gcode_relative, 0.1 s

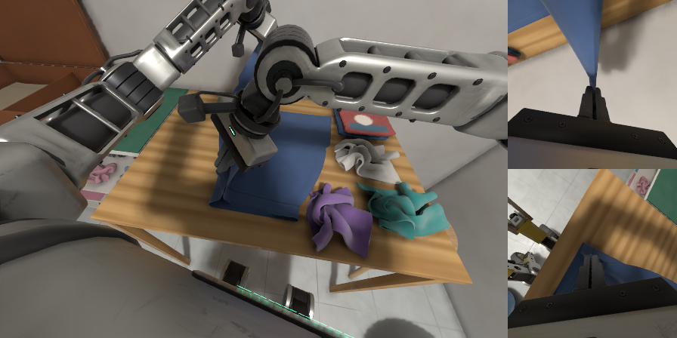R 291 158 166, -9 46 -88, 59 74 33, 2. L 711 217 261, 80 4 -60, 23 90 36, 3. Base. Head 20 52. Camera 111 26 426, 58 21 -79, 34 -94 0

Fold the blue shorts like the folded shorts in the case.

T1 G91 G1 X-3.1 Y4.7 Z-0.6 A-0.1 B0.0 C1.1 S0.0
T2 G91 G1 X-3.8 Y11.8 Z0.1 A0.0 B0.1 C1.0 S4.6
M100 (base) 0.0 0.0 -1.0
